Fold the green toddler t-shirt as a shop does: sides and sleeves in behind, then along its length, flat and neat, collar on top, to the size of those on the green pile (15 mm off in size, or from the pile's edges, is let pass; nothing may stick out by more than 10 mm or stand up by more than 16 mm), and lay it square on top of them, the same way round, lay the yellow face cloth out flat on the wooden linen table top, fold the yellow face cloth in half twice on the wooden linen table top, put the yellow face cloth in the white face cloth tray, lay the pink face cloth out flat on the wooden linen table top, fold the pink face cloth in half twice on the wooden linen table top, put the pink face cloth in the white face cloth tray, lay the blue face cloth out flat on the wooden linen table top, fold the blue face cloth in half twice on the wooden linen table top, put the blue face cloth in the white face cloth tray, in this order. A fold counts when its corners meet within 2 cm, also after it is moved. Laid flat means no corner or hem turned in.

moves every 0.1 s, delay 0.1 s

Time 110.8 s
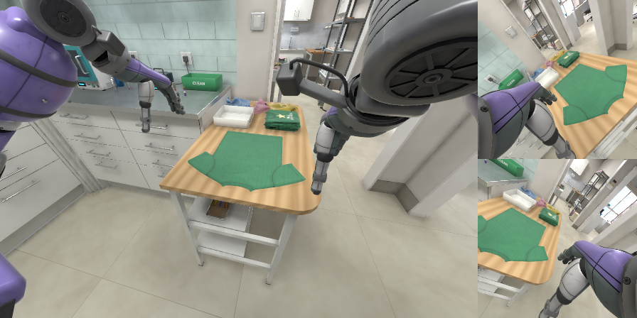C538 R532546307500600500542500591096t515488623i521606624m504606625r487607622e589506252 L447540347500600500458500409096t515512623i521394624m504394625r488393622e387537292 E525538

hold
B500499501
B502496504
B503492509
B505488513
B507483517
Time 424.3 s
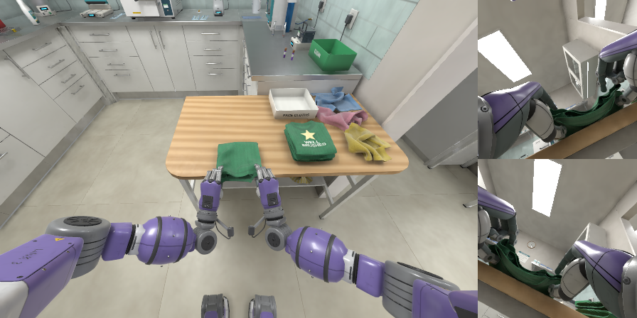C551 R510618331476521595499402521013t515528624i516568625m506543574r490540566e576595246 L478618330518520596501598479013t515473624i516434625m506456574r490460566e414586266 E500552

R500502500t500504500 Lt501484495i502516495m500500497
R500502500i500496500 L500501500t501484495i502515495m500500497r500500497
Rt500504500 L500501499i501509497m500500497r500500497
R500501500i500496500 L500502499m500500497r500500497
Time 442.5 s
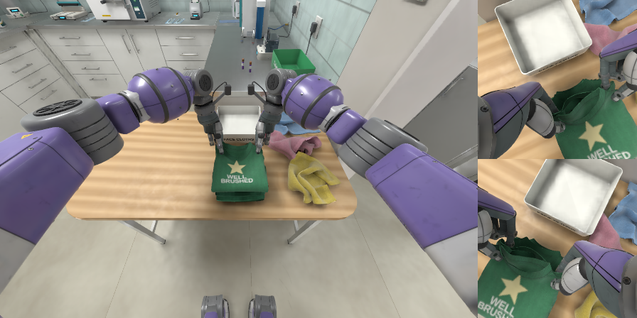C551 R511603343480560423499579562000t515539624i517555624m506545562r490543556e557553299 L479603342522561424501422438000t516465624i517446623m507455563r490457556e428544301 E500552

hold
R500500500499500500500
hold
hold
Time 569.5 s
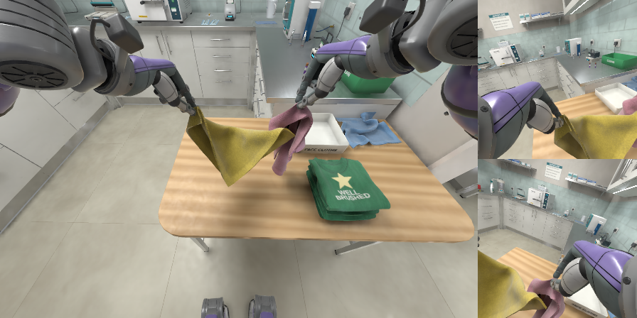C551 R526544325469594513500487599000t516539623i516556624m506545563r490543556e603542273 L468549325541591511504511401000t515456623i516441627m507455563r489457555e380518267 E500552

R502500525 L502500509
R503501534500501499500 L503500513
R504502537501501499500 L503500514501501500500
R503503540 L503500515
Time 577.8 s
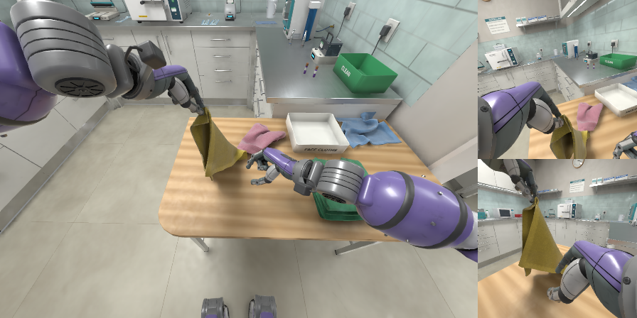C551 R504596315439579503475476594020t515522624i515571625m506543574r490540566e605565252 L471554332541590513501514401000t516456623i516441627m507455563r489457555e382521271 E500552

hold
hold
hold
hold
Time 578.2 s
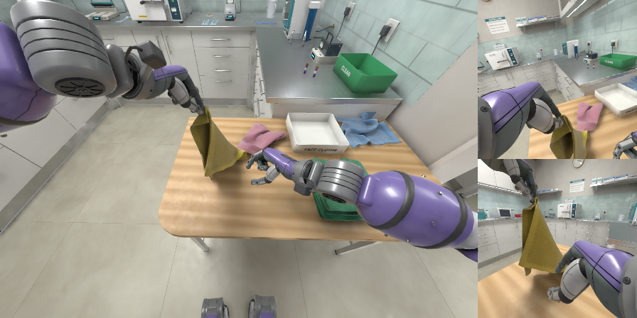C551 R504596315439579503475476594020t515522624i515571625m506543574r490540566e605565252 L471554332541590513501514401000t516456623i516441627m507455563r489457555e382521271 E500552

R508496502500502499500
R517492505499503497500t500501500 L499501500
R525489506499504495500 L499502499
R528487507498505494500 L499503499
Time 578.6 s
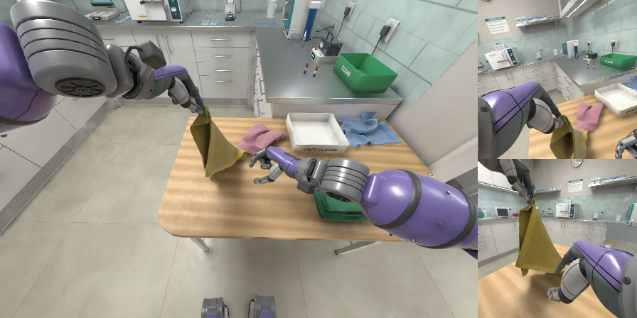C551 R507595316440580504476477594020t515522624i515571625m506543574r490540566e607563252 L471554332541590513501514401000t516456623i516441627m507455563r489457555e382521271 E500552

R532486507498506494500t500505499i500495499m500500499r500500499 L498503500
R535484508498506493500t500501500i500499500m499500500r500499500 L498503500
R539485507498507492500t500503500i500497500m500500499r500500499 L498503500
R541485507498507492500t500499501i500501501m500500501r500500501 L499503500
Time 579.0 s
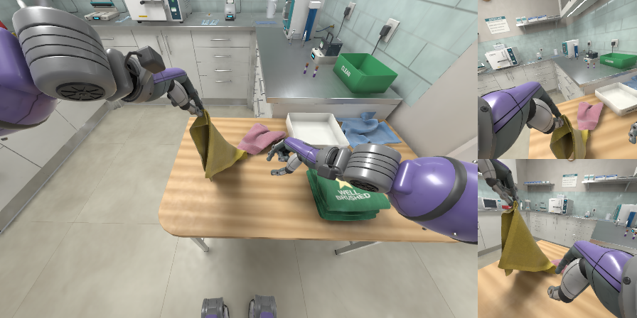C551 R520590319448585507482482597015t515525624i515568625m506543574r490540566e612553249 L470555332541590513501514401000t516456623i516441627m507455563r489457555e381522270 E500552

R543486505497507493500 L498503500
R543487504497506493500 L498503500
R544488503498505494500 L498503500
R543490503498503495500 L499503500
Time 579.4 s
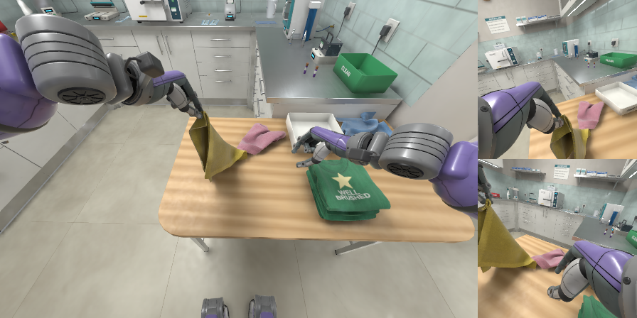C551 R538584321458590508490487599017t515524625i515569626m506543575r490540566e618540243 L470557332541590513501514401000t516456623i516441627m507455563r489457555e381523270 E500552

R541491502498503496500 L499503500
R540492501497503496500 L498503500
R537493500498503496500 L498503500
R533494499498502496500 L498502500
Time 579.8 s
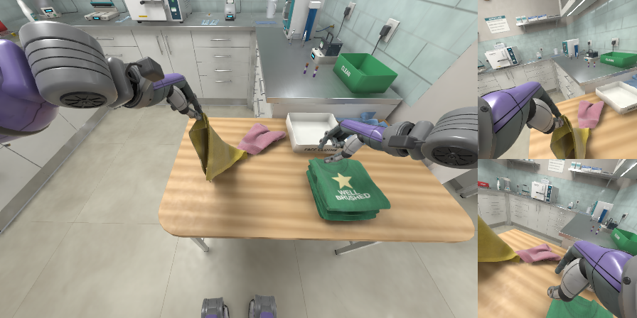C551 R555580321464593507494490599017t515524625i515569626m506543575r490540567e620529234 L469558332541590513501514401000t516456623i516441627m507455563r489457555e380523269 E500552

R529495499498502497500 L499502500
R524497499499502498500 L499502500
R514499499
R505500499
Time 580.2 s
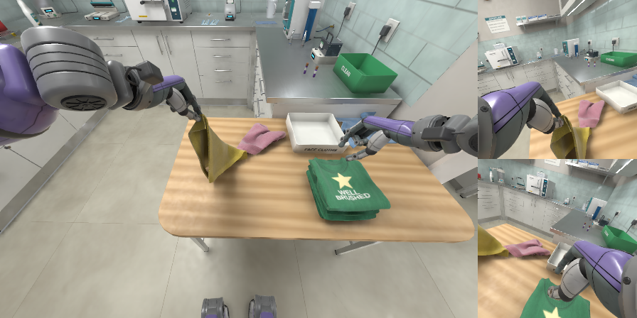C551 R568578321468595506496493600017t515524625i515569626m506543575r490540567e620522229 L468559332541590513501514401000t516456623i516441627m507455563r489457555e380524269 E500552

hold
hold
hold
B495499500
B483497501
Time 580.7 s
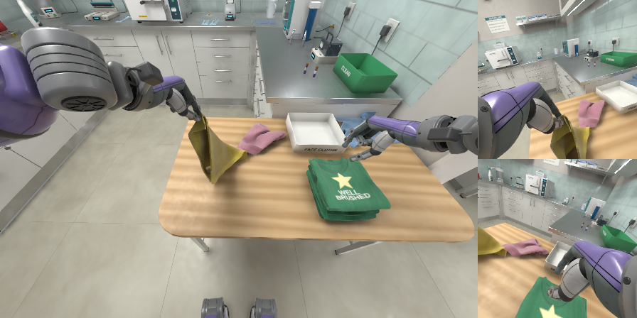C551 R569578321468595506497492600017t515524625i515569626m506543575r490540567e620521228 L468559332541590513501514401000t516456623i516441627m507455563r489457555e380524269 E500552

B468494502
R501498496500500500500 B458492502
B457492502
B468494501
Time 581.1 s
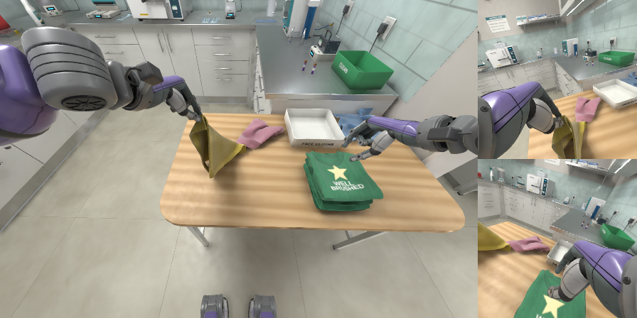C551 R569578321468595506497493600017t515524625i515569626m506543575r490540567e621522228 L469559332541590513500514401000t516456623i516441627m507455563r489457555e380524268 E500552

hold
hold
hold
hold
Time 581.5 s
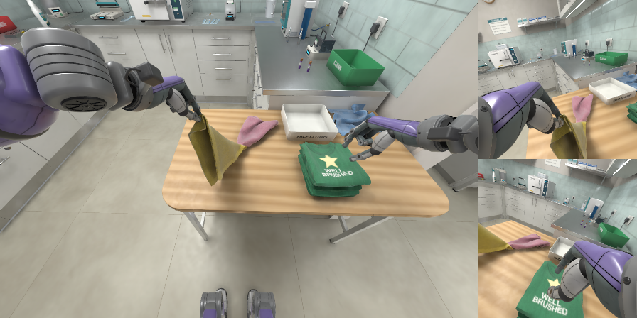C551 R569578321468595506497493600017t515524625i515569626m506543575r490540567e620522229 L468559332541590514501515401000t516456623i516441627m507455563r489457555e380524269 E500552

hold
hold
hold
hold
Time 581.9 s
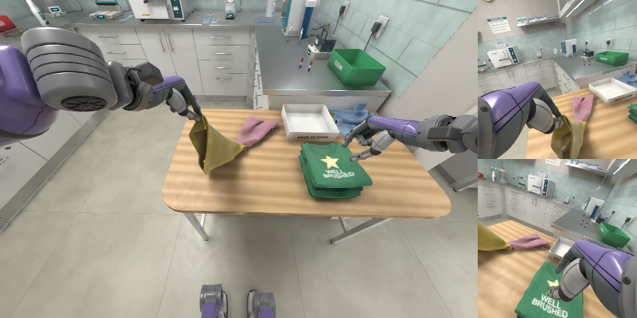C551 R569578321468595506497493600017t515524625i515569626m506543575r490540567e620522229 L468559332541590513501514401000t516456623i516441627m507455563r489457555e380524269 E500552

hold
hold
hold
hold
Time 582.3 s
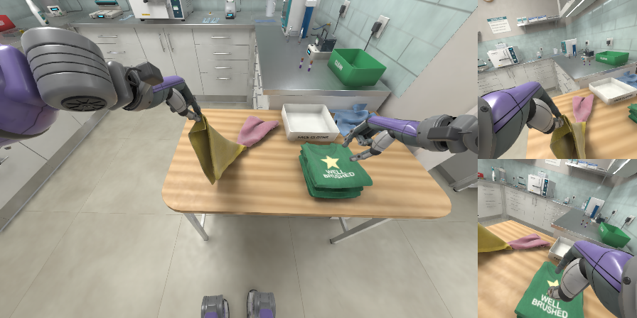C551 R569578321468595506497493600017t515524625i515569626m506543575r490540567e620522229 L468559332541590513501514401000t516456623i516441627m507455563r489457555e380524269 E500552

hold
hold
hold
hold
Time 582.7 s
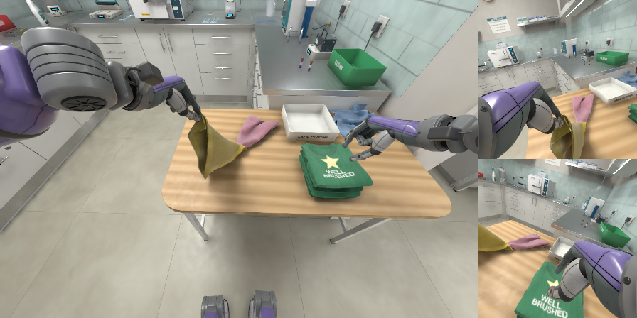C551 R569578321468595506497493600017t515524625i515569626m506543575r490540567e620522229 L468559332541590513501514401000t515456623i516441627m507455563r489457555e380524269 E500552

hold
hold
hold
hold
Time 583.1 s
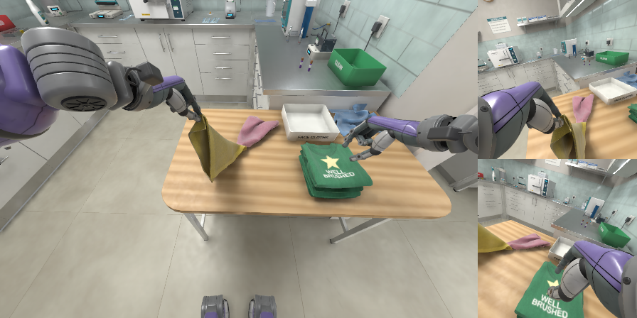C551 R569578321468595506497493600017t515524625i515569626m506543575r490540567e620522229 L468559332541590513501514401000t515456623i516441627m507455563r489457555e380524269 E500552

hold
hold
hold
hold
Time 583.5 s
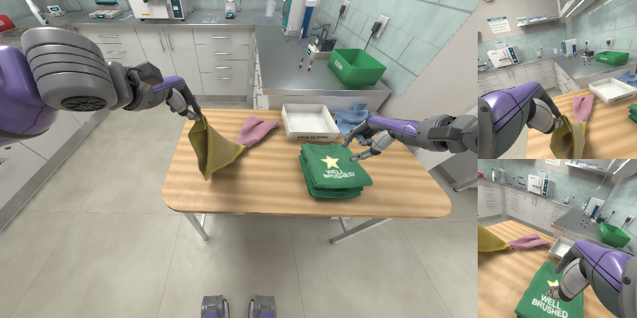C551 R569578321468595506497493600017t515524625i515569626m506543575r490540567e620522229 L468559332541590513501514401000t515456623i516441627m507455563r489457555e380524269 E500552

hold
hold
hold
hold
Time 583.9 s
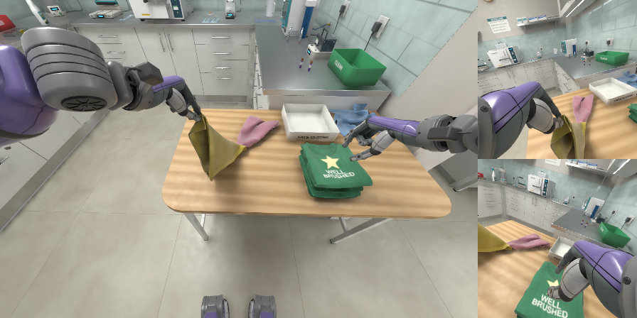C551 R569578321468595506497493600017t515524625i515569626m506543575r490540567e620522229 L468559332541590513501514401000t515456623i516441627m507455563r489457555e380524269 E500552

hold
hold
hold
hold
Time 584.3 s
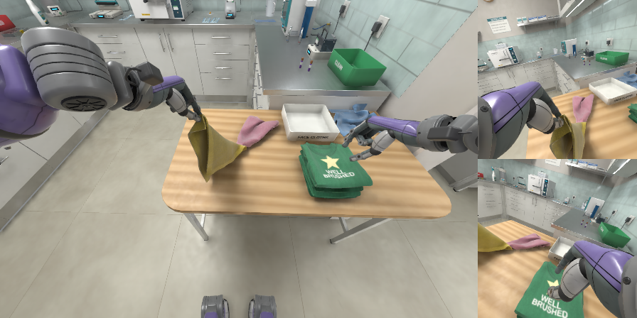C551 R569578321468595506497493600017t515524625i515569626m506543575r490540567e620522229 L468559332541590513501514401000t515456623i516441627m507455563r489457555e380524269 E500552

hold
hold
hold
hold
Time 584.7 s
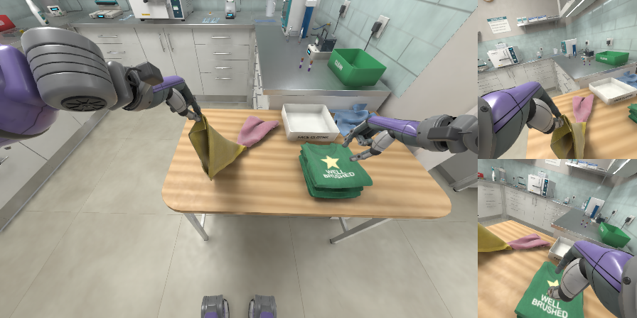C551 R569578321468595506497493600017t515524625i515569626m506543575r490540567e620522229 L468559332541590513501514401000t516456623i516441627m507455563r489457555e380524269 E500552

hold
hold
hold
L505503495500499501500
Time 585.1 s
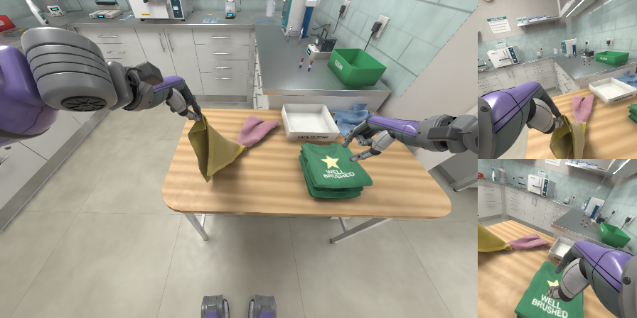C551 R569578321468595506497493600017t515524625i515569626m506543575r490540567e620522229 L468559332541590513501514401000t515456623i516441627m507455563r489457555e380524269 E500552

L510506490499498501500
L515509486499497502500
L517510485499497502500
L519512484499497502500
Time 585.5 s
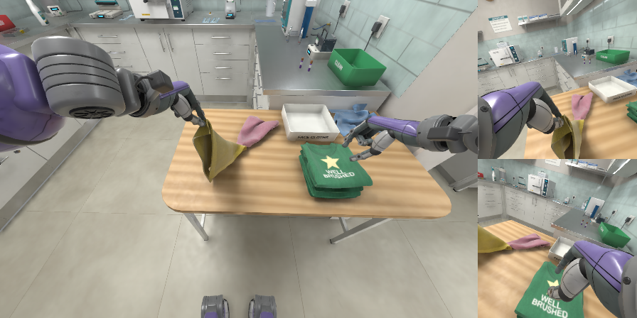C551 R569578321468595506497493600017t515524625i515569626m506543575r490540567e620522229 L472561328539591513503513401000t515456623i516441627m507455563r489457555e382525272 E500552

L521513484498496503500
L524513484498496503500
L526514484498496503500e529502529
L528516484499496503500e535504531
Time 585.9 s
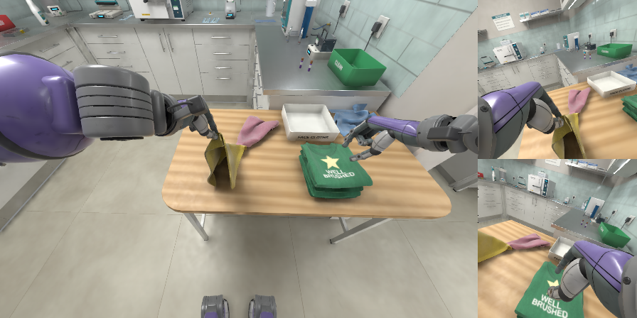C551 R569578321469595506497493600017t515524625i515569626m506543575r490540567e620522229 L480566322535593513508512401000t515456623i516441627m507455563r489457555e390526281 E500552

L531517484499495503500e542506533
L533518485499495503500e546510532
L534518486499495503500e550512528
L534520487500496503500e552513524
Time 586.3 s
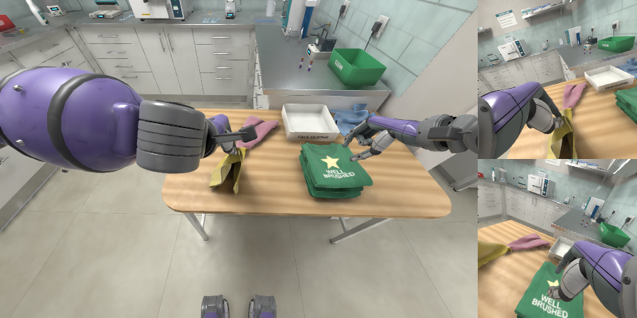C551 R569578321469595506497493600017t515524625i515569626m506543575r490540567e620522229 L492573315530594514514510401000t515456623i516441627m507455563r489457555e406529294 E500552

L534520488500496503500e552513519
L533522489499495503500e551516515
L533523491499495503500e549517510
L531526494498495503500e545519505
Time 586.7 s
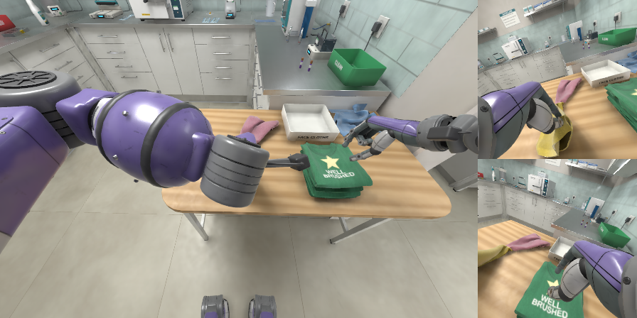C551 R569578321469595506497493600017t515524625i515569626m506543575r490540567e620522229 L507583310525596515521510403000t515456623i516441627m507455563r489457555e432536303 E500552

L530527495498495502500e541518502
L527529495498495502500
L525530496498495503500
L522528498498496502500
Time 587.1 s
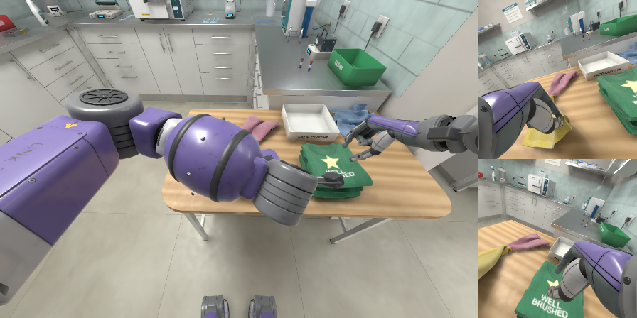C551 R569578321469595505497493600017t515524625i515569626m506543575r490540567e620522229 L518593308521597514526508404000t515456623i516441627m507455563r489457555e445542303 E500552

L519529498498497502500
L516528500498497501500
L514527502498498501500e513525490
L511525503498498501500e507528488
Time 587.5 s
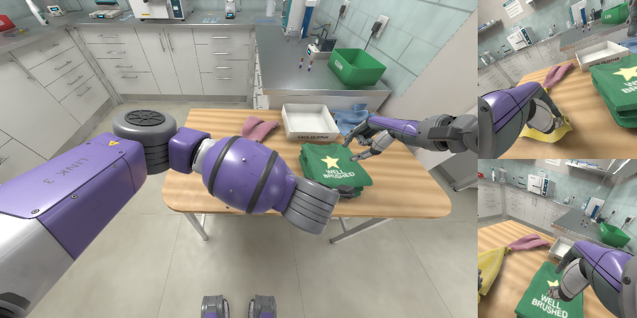C551 R569578321469595506497493600017t515524625i515569626m506543575r490540567e620522229 L526604307517598512531506405000t515456623i516441627m507455563r489457555e455550300 E500552

L509524504498498501500e505528487
L508521504e504525488
L506518503499499500500e503522489
L504511502e501514493
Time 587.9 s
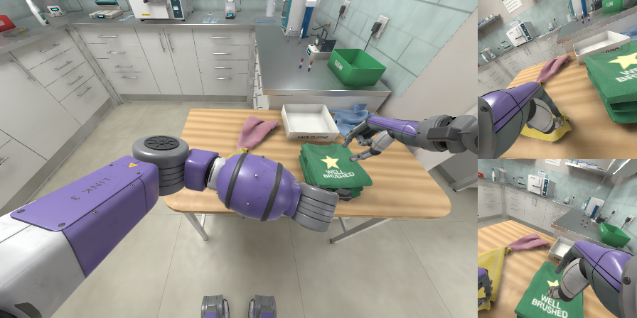C551 R569578321468595506497493600017t515524625i515569626m506543575r490540567e620522229 L530614309515598510534504406000t515456623i516441627m507455563r489457555e458561296 E500552

hold
hold
hold
L499501500t502485493i504524490r500500501
L500502500t501493497i502516494m500501505r501501505e498506496
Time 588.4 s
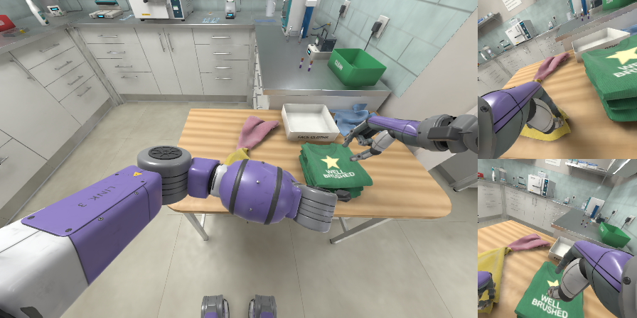C551 R569578321468595506497493600017t515524625i515569626m506543575r490540567e620522228 L531617309515598509534504406000t515457623i516441627m507455563r489457555e458564294 E500552

L500502500t501507501i501502498m500501509r501502508e498510494
L500502500i501501499m500501506r500500507e498510494
L500503500t501513501i500495499r500501506e499509495
L500503500t500508501i499496500m500500502e499508495
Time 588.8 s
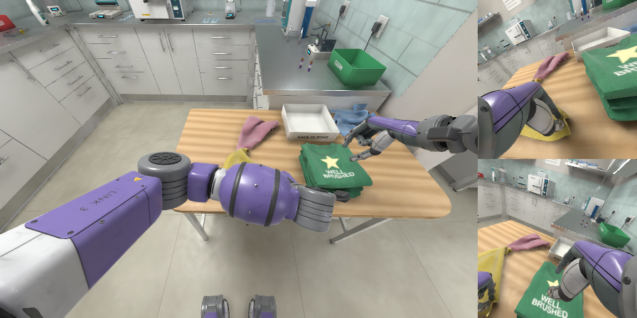C551 R569578321468595506497493600017t515524625i515569626m506543575r490540567e620522229 L531618309515598509534503406000t515462624i516442625m507456570r490459563e458568292 E500552

Lt500509500i499493500e499508495
Lt500502500i499497500m500500502
L499491500t500504500i499495500m500500502
L498481500t500502500i500497500
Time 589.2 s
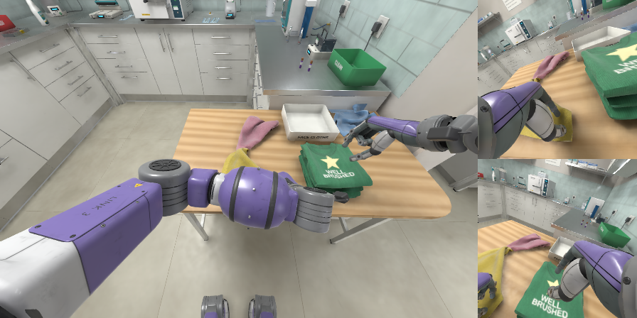C551 R569578321468595506497493600017t515524625i515569626m506543575r490540567e620522229 L531619309515598509534504406011t515472624i515436625m507456572r490460566e457570290 E500552

L498474500t500503500i500497500
L496474500500501500500i500498500
L485476501500503500500
L472479503500506499500t500501500i500499500
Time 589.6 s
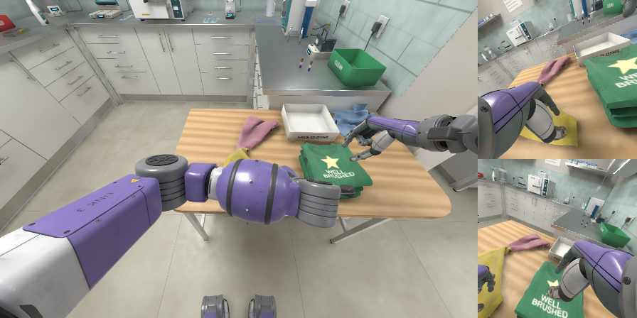C551 R569578321468595506497493600017t515524625i515569626m506543575r490540567e620522229 L529608309516598509533504406015t515474624i515432625m507456574r490460566e454567293 E500552

L464482504500508498500i500499500
L464482504500509498500t500501500i500499500e453488506
L464481504500509499500e453485504
L464482504500508499500e452484500
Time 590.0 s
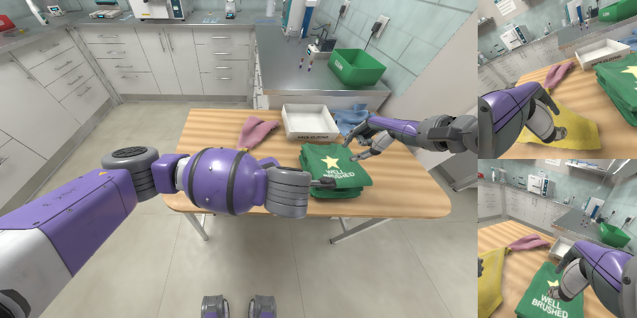C551 R569578321468595506497493600017t515524625i515569626m506543575r490540567e621522229 L517601311518598508524503403016t515475624i515431625m507456574r490460566e441564295 E500552

L462488505500509499500e448486494
L460495505499510499500e444487488
L458498506499511499500e441486483
L458497506499510499500e443484478
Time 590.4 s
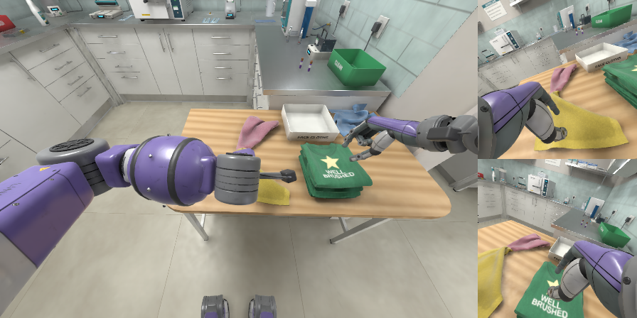C551 R569578321468595506497493600017t515524625i515569626m506543575r490540567e620522229 L500596313521598505509503400017t515475624i515431625m507456574r490460566e414557291 E500552

L458497505499510499500e445482473
L458498505499511499500
L458498506499511499500
L459498506499511499500
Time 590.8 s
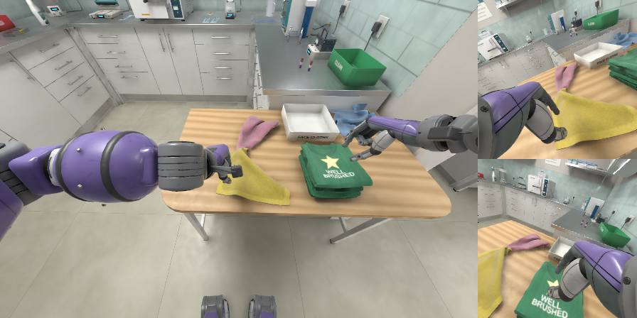C551 R569578321468595506497493600017t515524625i515569626m506543575r490540567e620522229 L483595315523597500494502400017t515475624i515431625m507456574r490460566e392549278 E500552

L459498506498511499500
L460498506498510499500
L474498504499506499500
hold
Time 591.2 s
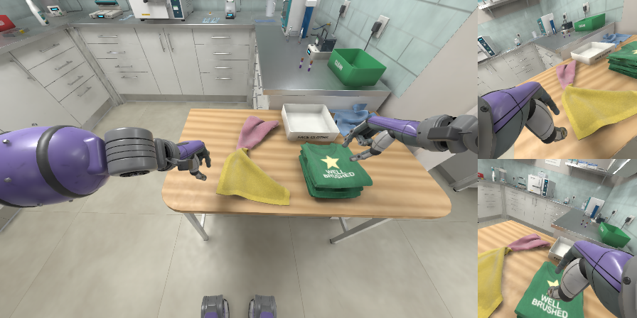C551 R569578321468595506497493600017t515524625i515569626m506543575r490540567e620522229 L466594317524597495480500402017t515475624i515431625m507456574r490460566e380542265 E500552

hold
hold
R492500497500497498500 L503500500501502501500
R484500494500495497500t500501500i500499500 L506500500501505501500t500499500
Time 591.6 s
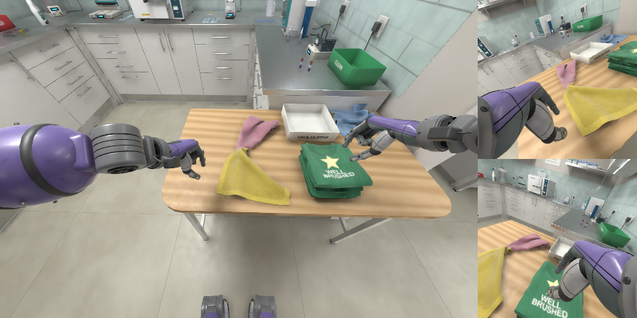C551 R569578321469595506496493600017t515524625i515569626m506543575r490540567e620522229 L466594317524597495479500402017t515475624i515431625m507456574r490460566e379542265 E500552

R478501492500493496500 L510501501501508502500t500500501
R476502492500492495500 L511502501502509502500t500499500e506498510
R474504491501490494500 L512503501502509502500
R471505490501489494500t500501500i500498500 L512503500502510502500i500501500
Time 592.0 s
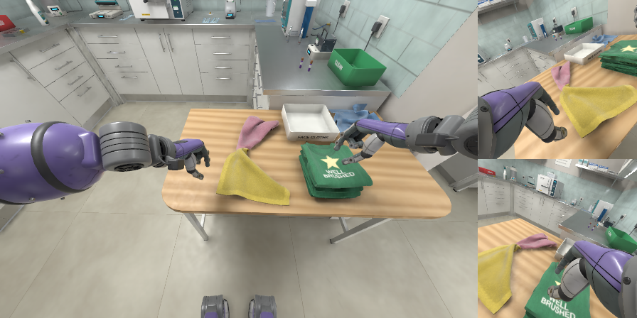C551 R560579317474597503486493599016t515525625i516569626m506543575r490540567e620526232 L469595317521598495468502405016t515475625i515431625m507456574r490460566e382542268 E500552

R470507490500488493500 L512505500502511503500
R470508490500487493500t500502499i500497499 L512506500502512503500
R471510491501487492500t500501500i500499500 L512508501502513503500t500496499i500503499r500500499
R473512491501487492500 L512509501502513503500t500499500i500501500r500501500
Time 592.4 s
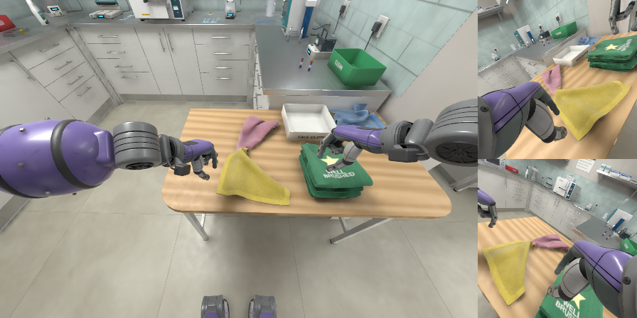C551 R550581314482598500471495595014t515526625i516567626m506543575r490540567e620533238 L474596317516598494455502411015t515474624i515432625m507456574r490460566e384543271 E500552

R473516491501486493500i499500500 L511512500502513503500t500497500i500503500r500500499
R474521492502486494500 L509512500502513503500t500501501i500500501r500500501
R474527491503485494500 L508513500502513502500t500497500i500502500r500499500
R477531492503486494500 L506514500503513502500t500501500i500499500r500500501
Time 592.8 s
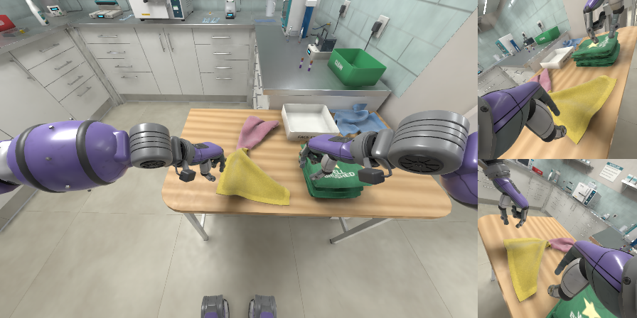C551 R538589310494600500450497586013t515527625i515566626m506543575r490540567e615546247 L478601317510599495437502422013t515472624i515434626m507456574r490460566e388544276 E500552

R481534493503486495500 L505516500503513503500
R485536495503487495500 L504516500502512503500
R491536497502490496500e493515503 L503516500501510502500
R496534499502493497500 L501517500501508502500
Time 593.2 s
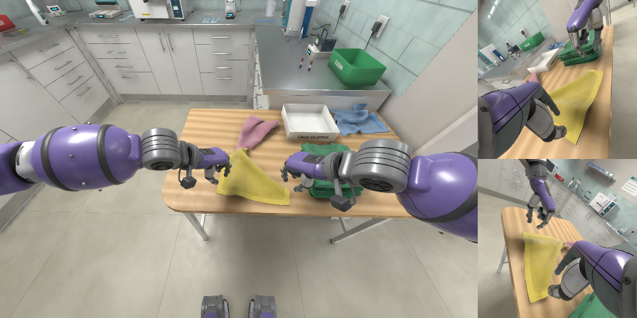C551 R531601308500600503436498577013t515527625i515566626m506543575r490540567e612553250 L480607317506600496426502433013t515473624i516433625m507456574r490460566e390545277 E500552

R500531500 L500520500501505501500
R500530499500499500500 L500524500
R500528500 L500524500e503509500
R500522500 L500521500
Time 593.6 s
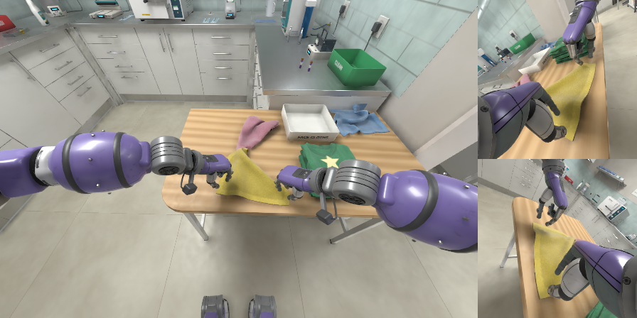C551 R531615307503600505431498572013t515527625i515566626m506543575r490540567e610558249 L480615318504600497421502439013t515473624i515433625m507456574r490460566e391549278 E500552

R500514500 L500512500
L500505499
L500500500
hold
